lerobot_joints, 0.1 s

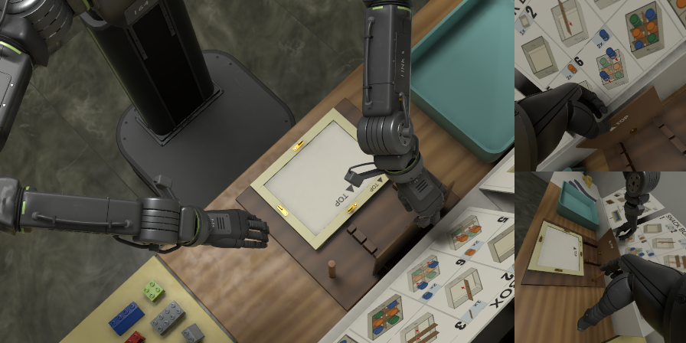R joints 102 62 -118 109 101 -36 -17, 498 -209 218, 0 0 -100, 57 82 0, 81, tips 13 -10 103, 18 89 104, 3 90 105, -11 90 102, -24 88 86. L joints 89 11 -110 59 66 -51 64, 687 43 189, -1 0 -100, -100 0 1, 12, tips 13 -27 104, 20 -52 105, 5 -52 105, -8 -33 55, -18 -33 50. Torso joints 765. Base. Camera 860 -317 1457, -31 16 -94, 68 73 -10
{"right_j1.pos": 102.4, "right_j2.pos": 62.5, "right_j3.pos": -118.2, "right_j4.pos": 108.9, "right_j5.pos": 100.7, "right_j6.pos": -35.6, "right_j7.pos": -17.3, "right_grip.pos": 100, "right_thumb_x.pos": 12.5, "right_thumb_y.pos": -10.4, "right_thumb_z.pos": 103.3, "right_index_x.pos": 17.7, "right_index_y.pos": 89.0, "right_index_z.pos": 104.3, "right_middle_x.pos": 3.3, "right_middle_y.pos": 89.6, "right_middle_z.pos": 105.3, "right_ring_x.pos": -10.5, "right_ring_y.pos": 89.9, "right_ring_z.pos": 102.2, "right_little_x.pos": -23.6, "right_little_y.pos": 87.9, "right_little_z.pos": 85.8, "left_j1.pos": 89.4, "left_j2.pos": 10.8, "left_j3.pos": -110.1, "left_j4.pos": 59.2, "left_j5.pos": 65.8, "left_j6.pos": -51.0, "left_j7.pos": 64.1, "left_grip.pos": 15, "left_thumb_x.pos": 12.9, "left_thumb_y.pos": -26.8, "left_thumb_z.pos": 103.8, "left_index_x.pos": 19.7, "left_index_y.pos": -51.8, "left_index_z.pos": 105.0, "left_middle_x.pos": 4.9, "left_middle_y.pos": -51.6, "left_middle_z.pos": 105.0, "left_ring_x.pos": -8.0, "left_ring_y.pos": -33.4, "left_ring_z.pos": 55.2, "left_little_x.pos": -18.0, "left_little_y.pos": -32.7, "left_little_z.pos": 50.0, "t1.pos": 764.8, "forward.pos": 0.0, "left.pos": 0.0, "turn_left.pos": 0.0}

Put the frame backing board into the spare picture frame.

{"right_j1.pos": 102.4, "right_j2.pos": 62.5, "right_j3.pos": -118.2, "right_j4.pos": 108.9, "right_j5.pos": 100.7, "right_j6.pos": -35.6, "right_j7.pos": -17.3, "right_grip.pos": 100, "right_thumb_x.pos": 12.5, "right_thumb_y.pos": -10.3, "right_thumb_z.pos": 103.3, "right_index_x.pos": 17.8, "right_index_y.pos": 89.0, "right_index_z.pos": 104.3, "right_middle_x.pos": 3.3, "right_middle_y.pos": 89.6, "right_middle_z.pos": 105.3, "right_ring_x.pos": -10.6, "right_ring_y.pos": 89.9, "right_ring_z.pos": 102.2, "right_little_x.pos": -23.7, "right_little_y.pos": 87.8, "right_little_z.pos": 85.8, "left_j1.pos": 88.9, "left_j2.pos": 10.2, "left_j3.pos": -110.0, "left_j4.pos": 57.7, "left_j5.pos": 65.7, "left_j6.pos": -50.3, "left_j7.pos": 63.5, "left_grip.pos": 16, "left_thumb_x.pos": 13.0, "left_thumb_y.pos": -26.2, "left_thumb_z.pos": 103.9, "left_index_x.pos": 19.7, "left_index_y.pos": -52.4, "left_index_z.pos": 105.0, "left_middle_x.pos": 4.9, "left_middle_y.pos": -52.0, "left_middle_z.pos": 105.1, "left_ring_x.pos": -8.0, "left_ring_y.pos": -33.3, "left_ring_z.pos": 55.4, "left_little_x.pos": -17.5, "left_little_y.pos": -32.6, "left_little_z.pos": 49.6, "t1.pos": 764.8, "forward.pos": 0.1, "left.pos": 0.0, "turn_left.pos": 0.0}
